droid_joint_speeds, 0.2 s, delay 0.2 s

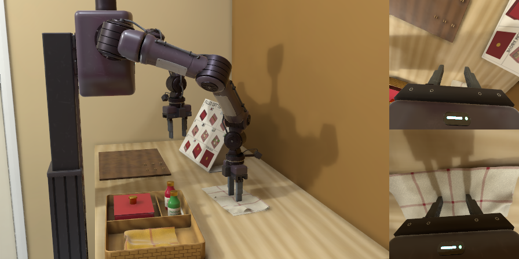R joints 72 16 -118 69 -53 -5 -42, 477 -103 13, 0 0 -100, 12 -99 0, 56. L joints 91 54 -115 129 -70 -15 91, 324 191 186, 1 -1 -100, 95 32 1, 50. Torso joints 850. Base. Camera 5 -1583 573, 21 96 -20, 98 -22 -1

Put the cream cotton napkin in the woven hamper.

[-0.01, 0.02, 0.01, 0.02, 0.00, -0.02, 0.04, 0.61, 0.00, 0.00, 0.00, 0.00, 0.00, 0.00, 0.00, 0.54, 0.000, 0.000, 0.000, 0.00]
